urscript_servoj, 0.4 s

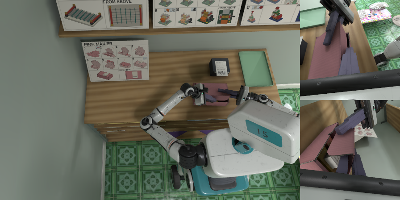R joints 23 63 -49 115 -34 22 -153, 449 -85 908, 40 90 -16, 50 -7 86, 9. L joints 52 34 -57 107 -86 66 -40, 397 -37 901, -11 -76 -64, -99 14 1, 0. Torso joints 322. Base. Camera -40 438 2203, 35 -5 -93, -13 -99 0
servoj([0.3998, 1.0969, -0.8634, 1.9993, -0.5986, 0.3816, -2.6718]) # right
rq_move(236) # right
servoj([0.9049, 0.6013, -0.9976, 1.8747, -1.5004, 1.1584, -0.7046]) # left
rq_move(255) # left
set_torso([0.322])
set_base([0.000, 0.000, 0.0000])

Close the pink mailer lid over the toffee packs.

servoj([0.1492, 0.9764, -0.6326, 1.9680, -0.6992, 0.4579, -2.9013]) # right
rq_move(255) # right
servoj([0.8710, 0.6164, -1.0108, 1.8873, -1.5259, 1.1335, -0.7171]) # left
rq_move(254) # left
set_base([0.000, 0.000, 0.0003])
